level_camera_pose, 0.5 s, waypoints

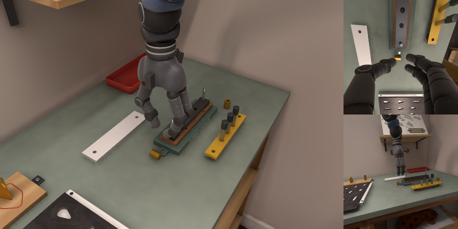R -4 443 518, 4 100 -3, 84 -5 -54, 22, tips 0 -23 176, 15 22 178, -15 22 178. Base. Camera 1403, 2 62 78, 100 -4 0
R499611379504600497584495446022t500500500i500500500m500500500 B500500500

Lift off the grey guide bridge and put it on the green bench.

R514609402506600496584493446019t500501500i500498500m500499500
